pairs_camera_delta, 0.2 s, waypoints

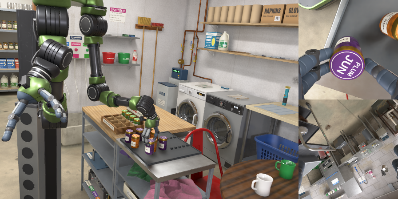R -284 63 643, 26 77 -59, 93 -35 -5, 126, tips 0 -75 146, 12 74 147, -12 74 147. L 7 232 1444, -8 97 25, 65 -14 75, 42, tips 0 29 145, 12 -30 146, -12 -29 146. Base. Camera 1549, 8 -96 -25

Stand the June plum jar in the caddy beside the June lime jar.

R: position x=+0 y=+0 z=+0 | L: position x=-8 y=-61 z=+15 rotation rx=+0.3 ry=-2.9 rz=-0.7 grip=-15 thumb thumb_x=+0 thumb_y=-14 thumb_z=-3 index index_x=+0 index_y=+13 index_z=-3 middle middle_x=+0 middle_y=+13 middle_z=-3 | base forward=+0 left=+0 turn_left=+0.0
